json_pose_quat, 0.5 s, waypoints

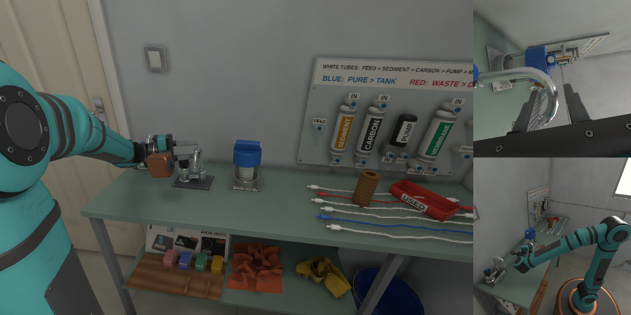R 588 -124 169, 19 -98 -1, 6 0 100, 36. Camera -101 -229 501, 88 -6 -47, -5 -100 3
{"arm": {"position": [0.588, -0.124, 0.169], "rotation": [0.702, 0.705, 0.089, 0.044], "gripper": 0.036}}

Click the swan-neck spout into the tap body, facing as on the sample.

{"arm": {"position": [0.576, -0.069, 0.188], "rotation": [0.699, 0.708, 0.092, 0.047]}}
